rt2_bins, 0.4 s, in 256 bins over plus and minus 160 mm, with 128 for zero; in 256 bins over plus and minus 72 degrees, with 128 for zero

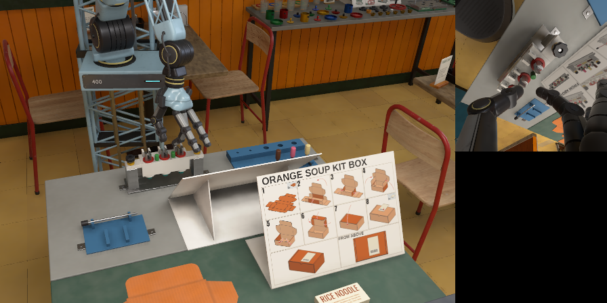R 503 213 972, 18 -10 -98, 60 80 3, 23, tips 0 -27 175, 30 123 159, 0 20 177, -30 121 160. Base. Camera 1815 248 1786, -83 10 -55, 9 99 3

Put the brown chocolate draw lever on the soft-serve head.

0 123 165 127 134 128 100 209 128 128 128 128 130 127 128 131 129 128 130 127 128 128 128
